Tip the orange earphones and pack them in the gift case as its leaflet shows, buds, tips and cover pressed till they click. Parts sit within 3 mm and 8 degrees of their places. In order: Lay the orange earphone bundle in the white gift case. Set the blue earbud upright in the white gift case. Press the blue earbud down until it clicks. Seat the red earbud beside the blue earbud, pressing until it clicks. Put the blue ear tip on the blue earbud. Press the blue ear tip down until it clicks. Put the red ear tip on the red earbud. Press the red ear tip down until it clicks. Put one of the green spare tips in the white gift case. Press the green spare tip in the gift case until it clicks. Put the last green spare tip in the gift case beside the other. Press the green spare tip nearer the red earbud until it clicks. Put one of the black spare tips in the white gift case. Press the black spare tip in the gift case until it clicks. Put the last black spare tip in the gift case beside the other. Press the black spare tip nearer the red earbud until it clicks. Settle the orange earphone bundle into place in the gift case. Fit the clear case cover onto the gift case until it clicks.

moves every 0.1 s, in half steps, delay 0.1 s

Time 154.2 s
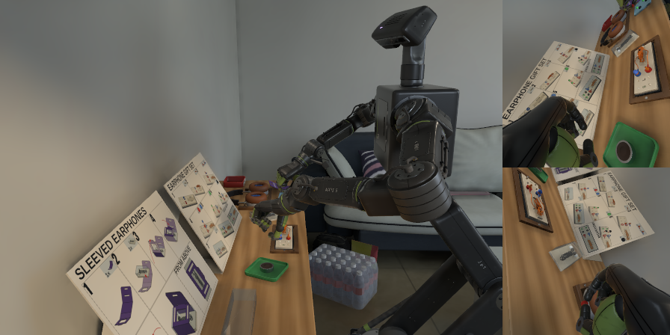C513 R530621625470595510419480444000t518535606i519555608m507543568r490541561l478540555e624554670 L505610502467594505549521415006t518469607i518437608m506457574r490460566l479460559e570551416

R493496391487510502500
R494498390487510502500
R496500391485510503500
R496500391485510503500
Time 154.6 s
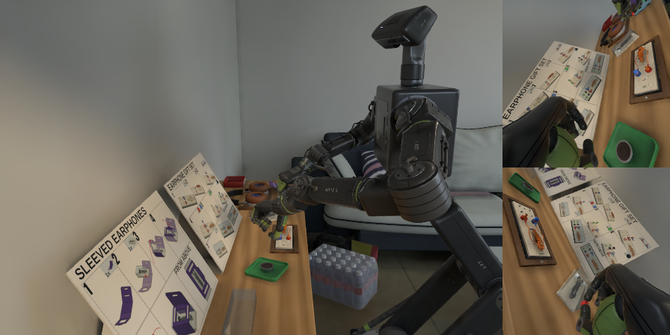C513 R529621601469595503416474453000t518535606i519555608m507543568r490541561l478540555e621576660 L505610502467594505549521415006t518469607i518437608m506457574r490460566l479460559e570551416

R496502391486510501500
R494506390490510492500
R493510389495510484500e439576403
R488512389498510478500e428562394
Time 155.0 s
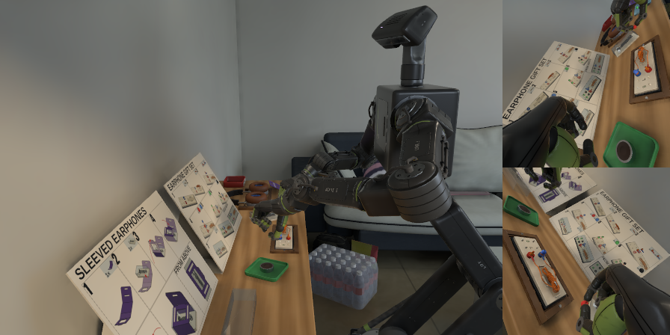C513 R528622577472596497411473462000t518535606i519555608m507543568r490541561l478540555e612595641 L505610502467594505549521415006t518469607i518437608m506457574r490460566l479460559e570551416

R490514390499512477500e430552386
R493514389499512477500
R493514391501510478500
R497514427500506484500
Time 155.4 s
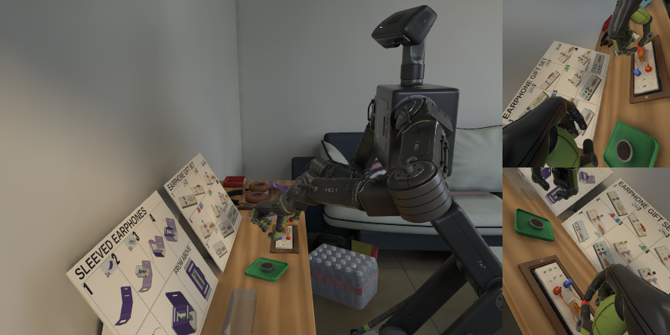C513 R526626553489599498405489470000t518535606i519555608m507543568r490541561l478540555e598604616 L505610502467594505549521415006t518469607i518437608m506457574r490460566l479460559e570551416

R499516472
R502514501
hold
hold
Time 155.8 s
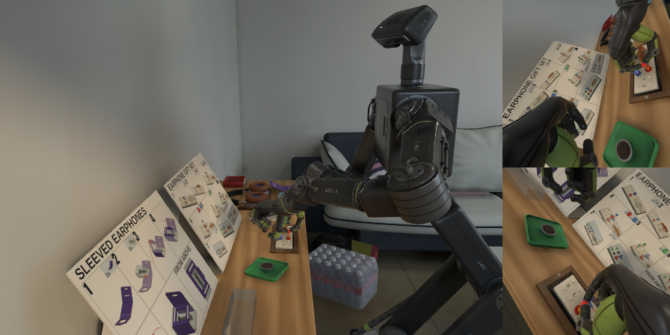C513 R526629546494600498404494472000t518535606i519555608m507543568r490541561l478540555e598605612 L505610502467594505549521415006t518469607i518437608m506457574r490460566l479460559e570551416

hold
hold
hold
hold
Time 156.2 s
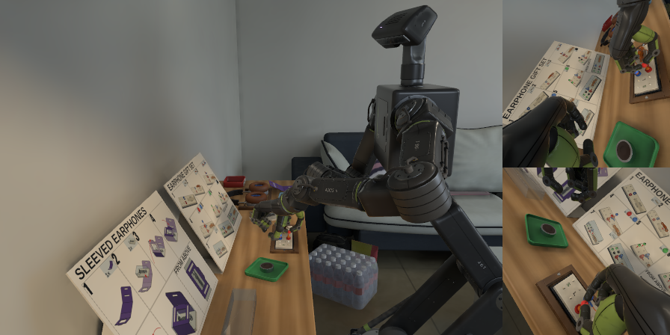C513 R526629546494600498404493472000t518535606i519556608m507543568r490541561l478540555e598605612 L505610502467594505549522415006t518469607i518437608m506457574r490460566l479460559e570551416

hold
hold
R501498503
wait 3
R502500505
R501504507
R501506507
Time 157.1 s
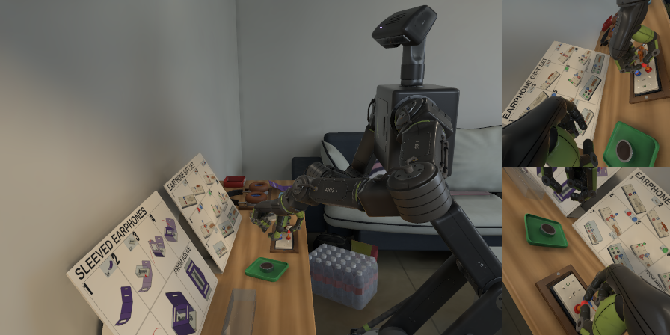C513 R525629547494600498404493472000t518534606i519556609m507543568r490541561l478540555e598605613 L505610502467594505549522415006t518469607i518437608m506457574r490460566l479460559e570551416

R503508504
R504508502
R502508501
hold
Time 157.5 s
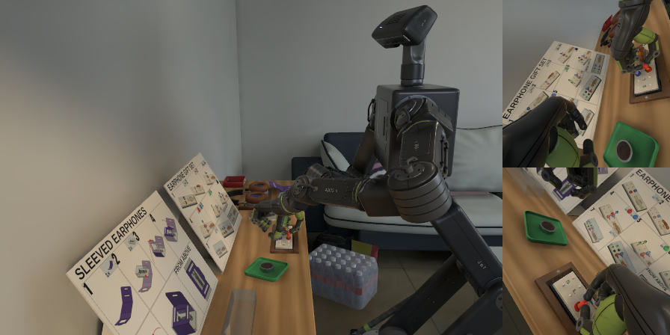C513 R525631547493600498404493472000t518535606i519556608m507543568r490541561l478540555e599605613 L505610502467594505549522415006t518469607i518437608m506457574r490460566l479460559e570551416

hold
hold
hold
Rt500501500i500498499
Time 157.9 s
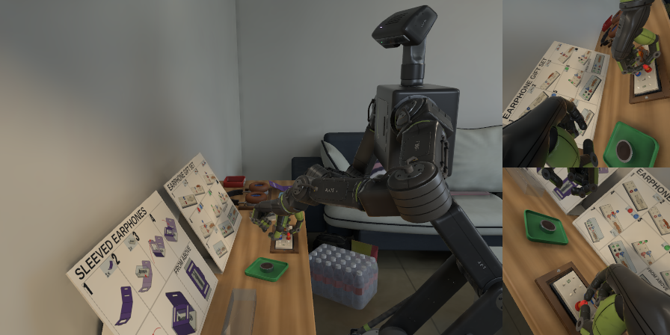C513 R525631547493600498404493472000t518535606i519556608m507543568r490541561l478540555e599605613 L505610502467594505549522415006t518469607i518437608m506457574r490460566l479460559e570551416

Rt500499500i500499500
Rt500498500i500502500
Rt500496500i499505500
Rt500495501i499505500
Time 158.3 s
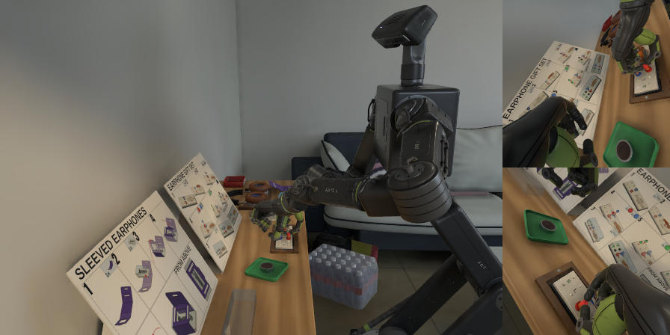C513 R525632547494600498404493472002t517533606i519557608m507543568r490541561l478540555e599605613 L505610502467594505549522415006t518469607i518437608m506457574r490460566l479460559e570551416

Rt500499500i499505500m500500502r500500501l500500501
Rr500500502l500500502
Rm500500504r500500503
R504492502m499500504l500500502
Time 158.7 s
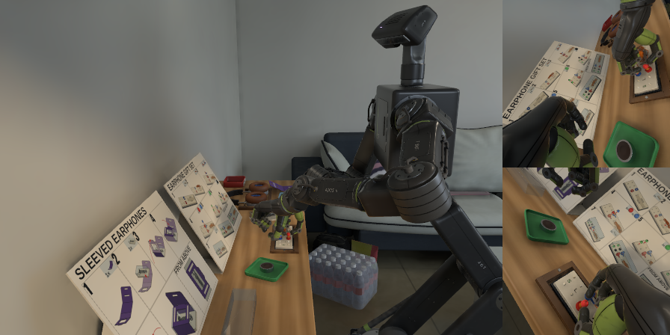C513 R525632547494600498404493472007t517531606i518562608m507543570r490541562l478540556e599605613 L505610502467594505549522415006t518469607i518437608m506457574r490460566l479460559e570551416

R508484502r500500502
R514482503r500500502
R522488505l501500501
R522496505
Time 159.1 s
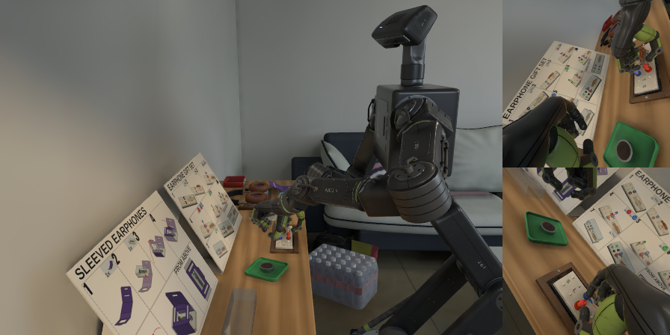C513 R527629548494600498404493472007t517531606i518563608m506543573r490541565l478540558e600605614 L505610502467594505549522415006t518469607i518437608m506457574r490460566l479460559e570551416

R514498503m500500501r500500501
Rl500499501
hold
hold
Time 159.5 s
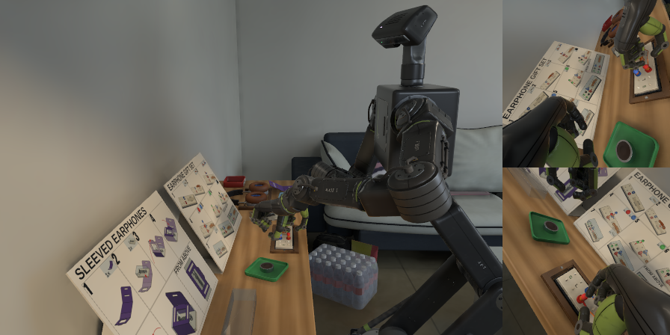C513 R530629548494600498404493472007t517531606i518563608m506543574r490541566l478539559e601606614 L505610502467594505549522415006t518469607i518437608m506457574r490460566l479460559e570551416

R500504500
R500512500
R502514501
R503514504
R503518506
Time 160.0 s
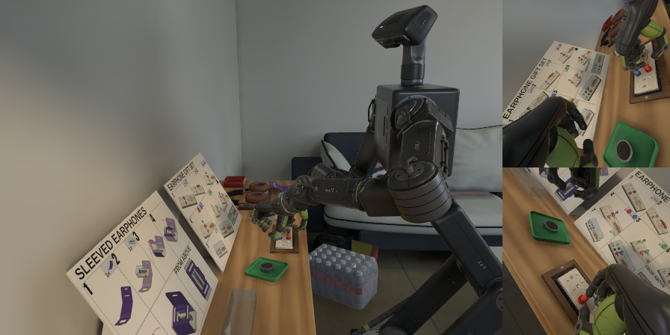C513 R529630548493600498404492472006t517531606i518562607m506543574r490541566l478539559e602606614 L505610502467594505549522415006t518469607i518437608m506457574r490460566l479460559e570551416

R503520506
R503518506
hold
Ri499501503
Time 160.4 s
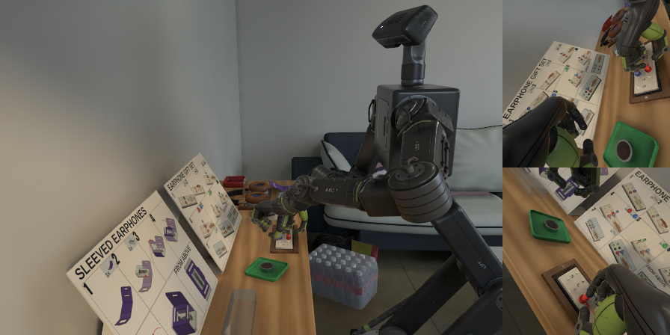C513 R529632548492600497404492472006t517531606i518562606m506543574r490541566l478539559e602606614 L505610502467594505549522415006t518469607i518437608m506457574r490460566l479460559e570551416

Ri499502504
hold
hold
Ri499502505
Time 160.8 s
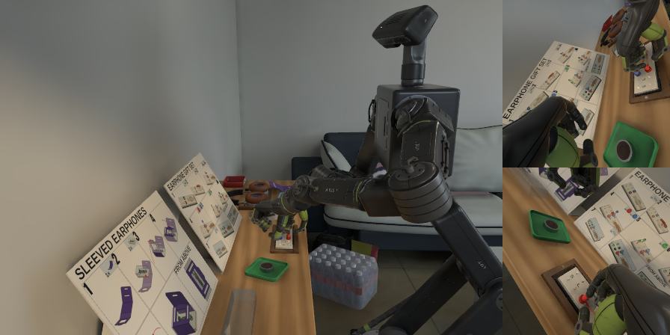C513 R529631548492600497404492472006t517531606i518562606m506543574r490541566l478539559e602606614 L505610502467594505549522415006t518469607i518437608m506457574r490460566l479460559e570551416

R506504506t500501499i499501502
R506488506t500503499i500500501m500501498r500500498l501500498
R505474523502502501500i500499500m500500497r500500497
R506462551499504511500m500500497r500500497l501500497e513488546
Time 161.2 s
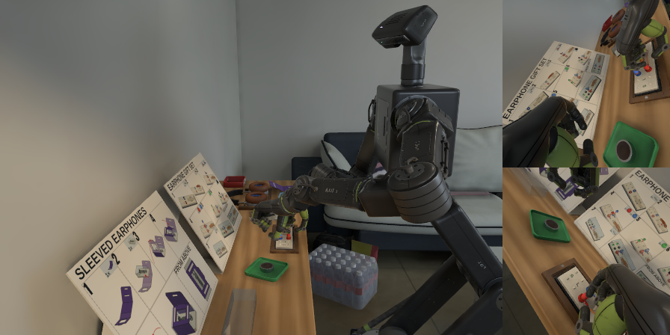C513 R529629550492600498404492472004t518534605i518562607m506544572r490540564l479539558e602605616 L505610502467594505549522415006t518469607i518437608m506457574r490460566l479460559e570551416

R511462579499504515500i500499500m500500497r500500497
R514466595498506520500t500498501i500501501m500500503r500500503l500500502
R516472600497506521500t500500501i500498500m500500503r500500502l500500502
R515474602497506521500t500499501i500499500r500500502
